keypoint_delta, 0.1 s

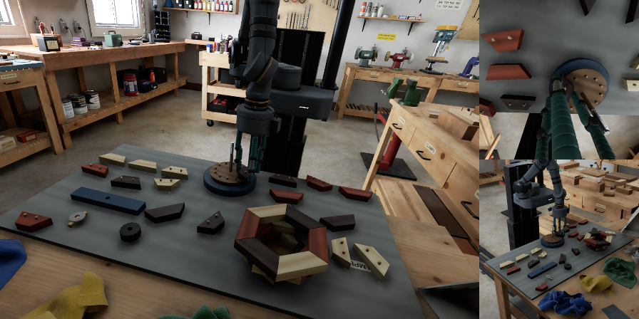R 58 387 662, 0 100 0, -82 0 -57, 52. Base. Camera 459, 4 47 88, 100 -8 0

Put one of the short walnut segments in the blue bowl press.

R500501499509499506493501494
